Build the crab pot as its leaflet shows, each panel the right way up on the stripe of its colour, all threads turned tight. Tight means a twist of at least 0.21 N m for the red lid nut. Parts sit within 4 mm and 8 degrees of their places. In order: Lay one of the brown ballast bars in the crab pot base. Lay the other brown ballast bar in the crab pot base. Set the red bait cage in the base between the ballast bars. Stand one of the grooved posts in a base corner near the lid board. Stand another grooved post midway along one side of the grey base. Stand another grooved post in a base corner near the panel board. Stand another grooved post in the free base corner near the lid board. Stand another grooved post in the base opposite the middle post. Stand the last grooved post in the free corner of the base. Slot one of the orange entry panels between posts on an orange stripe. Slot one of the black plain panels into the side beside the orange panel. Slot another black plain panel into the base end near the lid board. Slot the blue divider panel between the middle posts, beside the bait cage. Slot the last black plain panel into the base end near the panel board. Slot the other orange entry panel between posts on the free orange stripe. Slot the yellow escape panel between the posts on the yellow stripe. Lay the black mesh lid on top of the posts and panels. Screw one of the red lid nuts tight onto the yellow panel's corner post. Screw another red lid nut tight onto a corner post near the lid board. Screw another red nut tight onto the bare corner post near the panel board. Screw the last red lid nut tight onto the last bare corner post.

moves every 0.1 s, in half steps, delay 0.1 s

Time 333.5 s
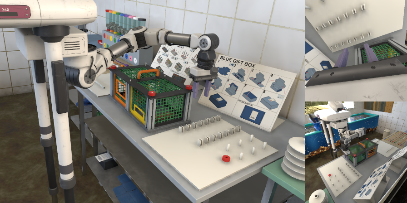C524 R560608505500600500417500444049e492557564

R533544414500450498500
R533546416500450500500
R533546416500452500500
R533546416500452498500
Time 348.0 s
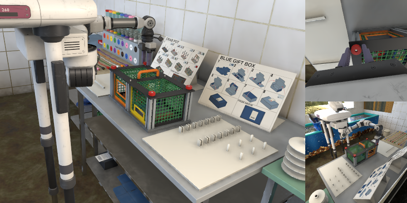C524 R497604621500600500578500437035e415551584

R500498500500376500500e500504502
R500500500500376500500
R500500500500376500500e500502500
R500500500500376500500
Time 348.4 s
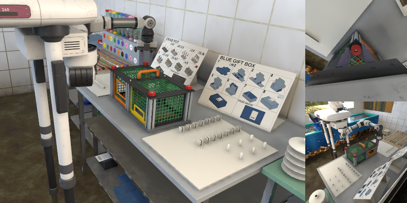C524 R497603621500600500598500522035e415551584

R500502500500376500500e498498498
R500500500502376500500e498504502
R500500500500376500500
R500500500500376500500
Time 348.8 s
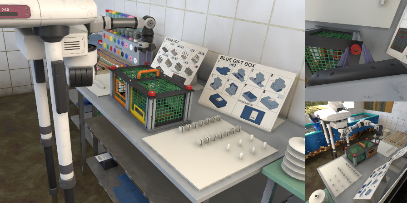C524 R497604621500600500544500590035e415551584

R500498500500384500486
R500498500500426500500
R500500500500472500500
R500502500
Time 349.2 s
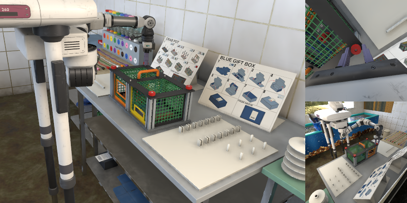C524 R497603621500600500490500599029e416546582

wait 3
R500502500500500500490
hold
hold
R500502500500550500500
R500502500500600500500
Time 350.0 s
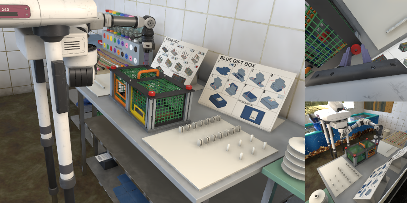C524 R497603621500600500502500600029e415547582

R500502500500622500500e495536513
R500502500500624500500
R500502500500624500500
R500502500500624500500
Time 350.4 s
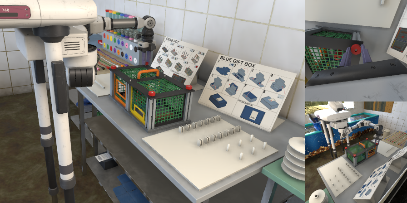C524 R497603621500600500579500562029e415553585

R500502500500624500500
R500502500500624500500
R500502500500626500500
R500502500500626502500
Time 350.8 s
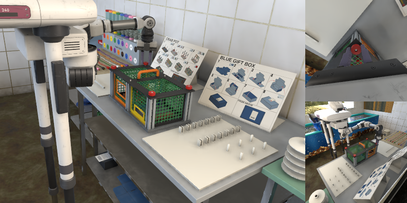C524 R497603621500600500597500478029e414558586

R500502500500624502500
R500502500498624500500
R500502500498624502500
R500500500500624502500e504500502
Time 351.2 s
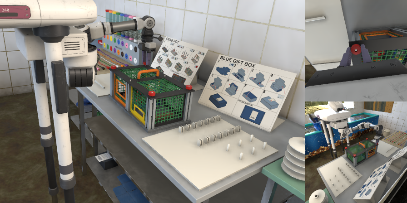C524 R497603621500600500544500410029e415562587

R500500500500624500500e498494498
R500500500500624500500
R500500500500624500500
R500500500500624500500e502502502
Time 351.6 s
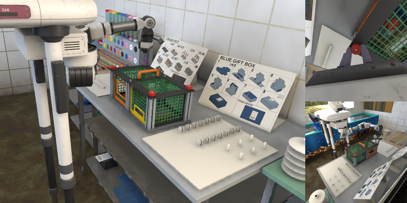C524 R497604621500600500457500410029e415563587

R500500500500624500500e502488498
R500500500500622500500
R500500500500622502500
R500500500500624502500e500500500
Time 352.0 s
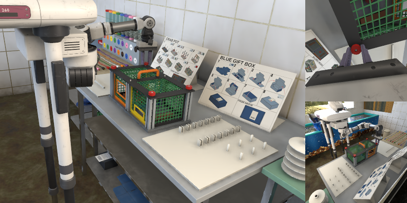C524 R497604621500600501403500477029e415563587

R500500500498624500500e502488498
R500500500498624502500
R500500500500624502500
R500500500500614500510
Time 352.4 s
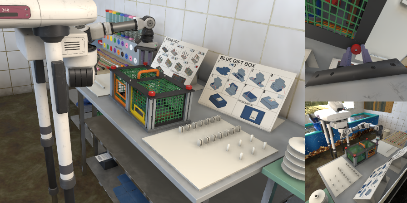C524 R497604621500600500421500562029e415563587

R500500500500574500506
hold
hold
hold
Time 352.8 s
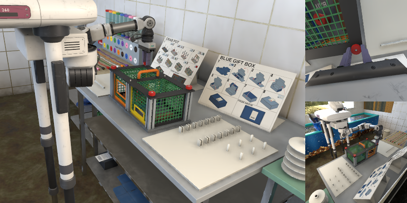C524 R497604621500600500445500584035e415564588

hold
R500500500500492500500
R500500500500450500500
R500500500500406500500
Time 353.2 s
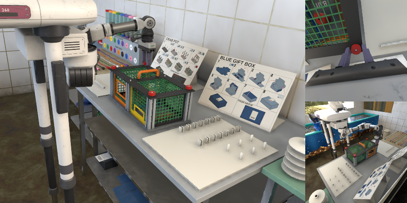C524 R497604621500600500434500575035e415564588

R500500500500382500500
R500500500500376500500
R500500500500376500500
R500500500500376500500
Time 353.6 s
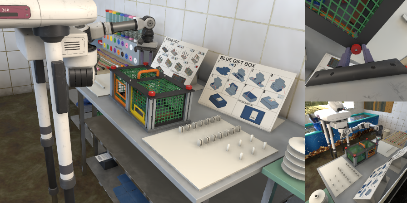C524 R497604621500600500400500497035e415560587

R500500500500376500500
R500500500500376500500
R498500500500376500500
R500500500502376500500
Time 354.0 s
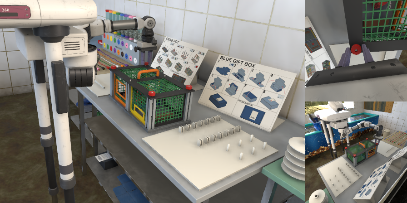C524 R497604621500600500440500420035e415556585

R500500500502376500500
R500500500500378500500
R498500500500378500500e500490496
R500500500500376500500
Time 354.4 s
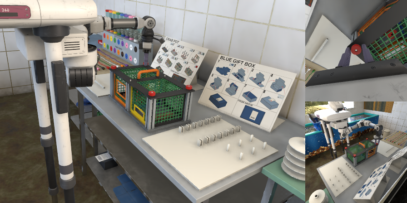C524 R497604621499600500524500403035e415551584

R500500500502376500500e500498500
R500500500502376500500e498506502
R500500500500376498500
R500500500500376498500e500498500
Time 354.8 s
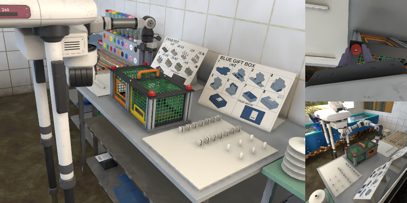C524 R497604621500600500591500459035e415551584

R500500500500376500500e498502500
R500502500500376500500
R500500500500376500500e500504502
R500498500500376500500
